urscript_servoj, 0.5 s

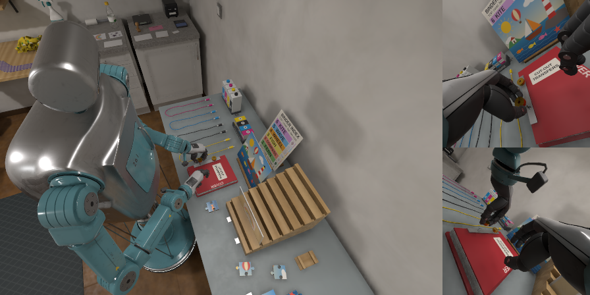R joints 5 27 -58 111 -9 -25 29, 324 33 100, 33 38 -86, 58 64 50, 32, tips 15 24 124, 24 70 125, 6 70 125. L joints -11 12 -34 121 -31 -88 64, 313 165 74, 0 0 -100, -86 -51 0, 18, tips 15 -30 124, 24 -64 125, 6 -64 125. Torso joints 475. Base. Camera 362 -462 1020, 6 59 -80, 100 -8 1
servoj([0.0894, 0.4629, -1.0049, 1.9313, -0.1643, -0.4391, 0.5028]) # right
rq_move(171) # right
set_thumb([0.015, 0.024, 0.124]) # right
set_index([0.024, 0.070, 0.125]) # right
set_middle([0.006, 0.070, 0.125]) # right
servoj([-0.1843, 0.2126, -0.5933, 2.1123, -0.5389, -1.5354, 1.1132]) # left
rq_move(206) # left
set_thumb([0.015, -0.030, 0.124]) # left
set_index([0.024, -0.064, 0.125]) # left
set_middle([0.006, -0.064, 0.125]) # left
set_torso([0.475])
set_base([0.000, 0.000, 0.0000])

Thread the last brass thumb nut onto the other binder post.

servoj([0.0893, 0.4636, -1.0049, 1.9323, -0.1640, -0.4391, 0.5029]) # right
set_thumb([0.015, 0.023, 0.124]) # right
set_index([0.024, 0.071, 0.125]) # right
servoj([-0.1871, 0.2142, -0.6094, 2.0695, -0.5452, -1.4986, 1.1467]) # left
rq_move(245) # left
set_thumb([0.016, -0.040, 0.121]) # left
set_index([0.023, -0.058, 0.124]) # left
set_middle([0.006, -0.059, 0.123]) # left
set_base([0.000, 0.000, -0.0005])
